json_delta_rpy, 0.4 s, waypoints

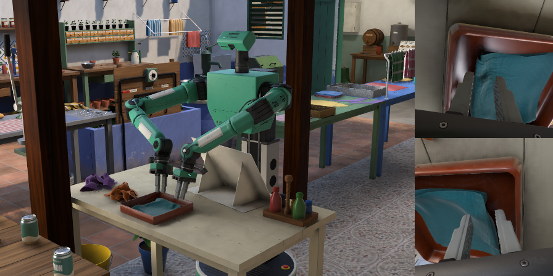R 623 -41 66, 30 19 -93, -95 2 -31, 29. L 627 85 65, 31 -7 -95, 95 -3 31, 26. Base. Camera 2268 1657 887, -74 -63 -24, -65 76 -1

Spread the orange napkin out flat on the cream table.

{"right": {"position": {"x": 16.5, "y": -24.9, "z": 79.5}, "rotation": {"roll": -1.1, "pitch": 6.2, "yaw": 8.2}, "grip": 0.36}, "left": {"position": {"x": 18.0, "y": -6.0, "z": 78.4}, "rotation": {"roll": -1.3, "pitch": 5.4, "yaw": 5.9}, "grip": 0.34}, "base": {"forward": 0.0, "left": 0.1, "turn_left": 0.0}}
